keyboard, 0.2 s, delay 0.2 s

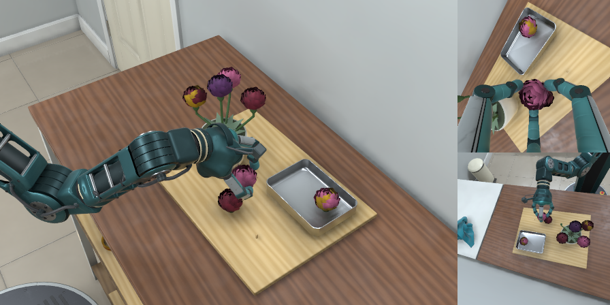R -2 787 745, 42 87 26, -65 49 -57, 42, tips 0 -30 152, 25 14 152, -26 15 152. Base. Camera 915, -3 70 72, 100 4 0

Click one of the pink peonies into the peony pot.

> a12 r26 w34 x15
